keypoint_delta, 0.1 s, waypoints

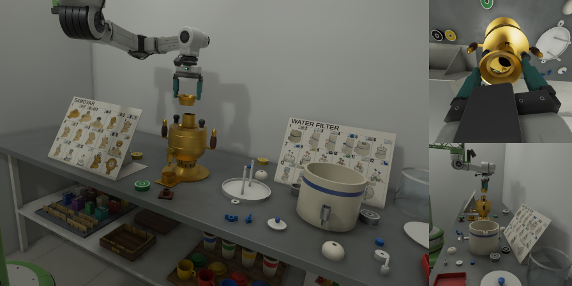R -101 135 1111, 0 100 0, 98 0 -21, 87. Base. Camera 469, 2 28 96, 100 -9 0

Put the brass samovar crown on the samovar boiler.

R513515485510501497490501500 B500500500
